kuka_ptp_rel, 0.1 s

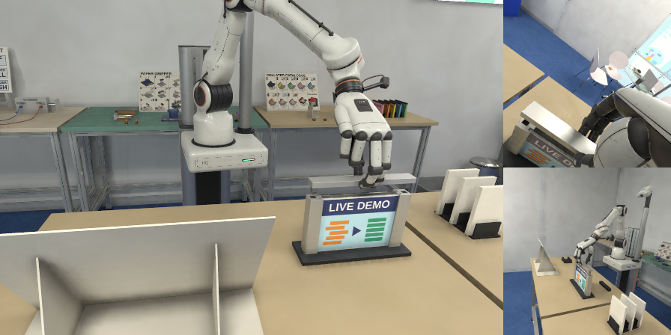R joints -28 18 102 -47 38 51, 660 252 210, 1 1 -100, 99 -10 1, 25, tips 21 44 176, 33 91 178, 8 91 178, -14 60 80, -31 59 72. Torso joints 573. Base. Camera 1264 -207 502, -89 27 -36, 28 96 3

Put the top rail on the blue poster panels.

PTP_REL {A1 -0.12, A2 0.22, A3 0.03, A4 -0.26, A5 -0.16, A6 0.48}
GRIP(10.6)
